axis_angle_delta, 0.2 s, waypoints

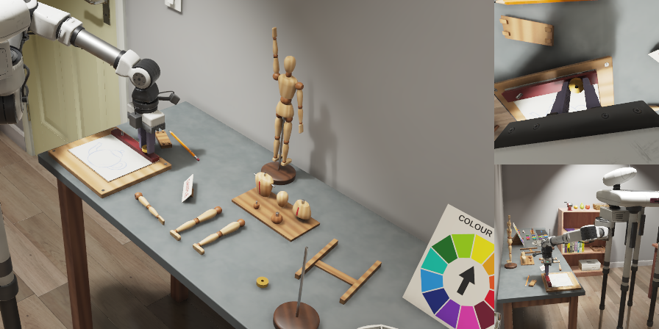R 649 -11 50, 1 0 -100, -6 -100 0, 25. Base. Camera -373 -1293 1056, 63 56 -54, 69 -72 6

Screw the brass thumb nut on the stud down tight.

position: -0.1 0.1 0.0; rotation: 0.02 0.02 -1.00 27.3; gripper: 0.0
base: 0.0 0.0 0.0
